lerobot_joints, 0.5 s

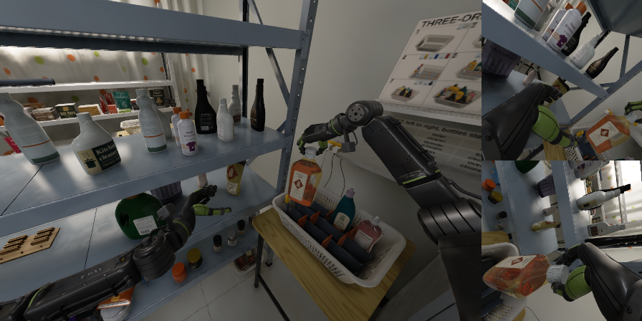R joints 80 48 -45 74 75 -77 -49, 636 -350 1153, 42 -27 -86, 55 84 0, 32, tips 15 23 124, 25 70 125, 6 69 126, -10 43 56, -22 42 51. L joints 50 42 -68 126 -8 -50 150, 503 8 1074, 41 -89 -20, -91 -40 -6, 90, tips 15 6 124, 21 -99 125, 4 -99 125, -12 -100 122, -27 -99 105. Torso joints 440. Base. Head -7 30. Camera 115 -13 1434, 86 -10 -50, -12 -99 0
{"right_j1.pos": 80.4, "right_j2.pos": 48.4, "right_j3.pos": -45.4, "right_j4.pos": 74.4, "right_j5.pos": 75.2, "right_j6.pos": -77.1, "right_j7.pos": -48.8, "right_grip.pos": 33, "right_thumb_x.pos": 15.4, "right_thumb_y.pos": 22.8, "right_thumb_z.pos": 124.1, "right_index_x.pos": 24.8, "right_index_y.pos": 69.9, "right_index_z.pos": 125.5, "right_middle_x.pos": 6.2, "right_middle_y.pos": 69.5, "right_middle_z.pos": 125.6, "right_ring_x.pos": -10.1, "right_ring_y.pos": 43.3, "right_ring_z.pos": 55.7, "right_little_x.pos": -21.9, "right_little_y.pos": 42.2, "right_little_z.pos": 50.8, "left_j1.pos": 50.0, "left_j2.pos": 42.4, "left_j3.pos": -67.6, "left_j4.pos": 126.4, "left_j5.pos": -8.2, "left_j6.pos": -50.3, "left_j7.pos": 149.7, "left_grip.pos": 94, "left_thumb_x.pos": 15.3, "left_thumb_y.pos": 5.6, "left_thumb_z.pos": 124.1, "left_index_x.pos": 21.1, "left_index_y.pos": -99.1, "left_index_z.pos": 125.1, "left_middle_x.pos": 4.3, "left_middle_y.pos": -99.4, "left_middle_z.pos": 125.4, "left_ring_x.pos": -12.2, "left_ring_y.pos": -99.7, "left_ring_z.pos": 121.7, "left_little_x.pos": -27.4, "left_little_y.pos": -98.6, "left_little_z.pos": 105.4, "t1.pos": 440.2, "forward.pos": 0.0, "left.pos": 0.0, "turn_left.pos": 0.0, "pan.pos": -6.9, "tilt.pos": 29.8}

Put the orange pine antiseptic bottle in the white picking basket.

{"right_j1.pos": 81.1, "right_j2.pos": 48.3, "right_j3.pos": -46.0, "right_j4.pos": 60.7, "right_j5.pos": 66.6, "right_j6.pos": -71.9, "right_j7.pos": -47.3, "right_grip.pos": 18, "right_thumb_x.pos": 16.6, "right_thumb_y.pos": 51.4, "right_thumb_z.pos": 114.3, "right_index_x.pos": 21.7, "right_index_y.pos": 54.6, "right_index_z.pos": 121.5, "right_middle_x.pos": 5.7, "right_middle_y.pos": 55.2, "right_middle_z.pos": 120.4, "right_ring_x.pos": -10.2, "right_ring_y.pos": 43.5, "right_ring_z.pos": 55.6, "right_little_x.pos": -21.5, "right_little_y.pos": 41.9, "right_little_z.pos": 51.3, "left_j1.pos": 49.8, "left_j2.pos": 42.7, "left_j3.pos": -67.5, "left_j4.pos": 126.6, "left_j5.pos": -8.4, "left_j6.pos": -50.1, "left_j7.pos": 149.8, "left_grip.pos": 94, "left_thumb_x.pos": 15.1, "left_thumb_y.pos": 5.7, "left_thumb_z.pos": 124.0, "left_index_x.pos": 21.0, "left_index_y.pos": -99.0, "left_index_z.pos": 125.1, "left_middle_x.pos": 4.3, "left_middle_y.pos": -99.2, "left_middle_z.pos": 125.4, "left_ring_x.pos": -12.2, "left_ring_y.pos": -99.7, "left_ring_z.pos": 121.6, "left_little_x.pos": -27.9, "left_little_y.pos": -99.8, "left_little_z.pos": 104.5, "t1.pos": 440.3, "forward.pos": 0.2, "left.pos": 0.1, "turn_left.pos": 0.0, "pan.pos": -6.9, "tilt.pos": 29.8}
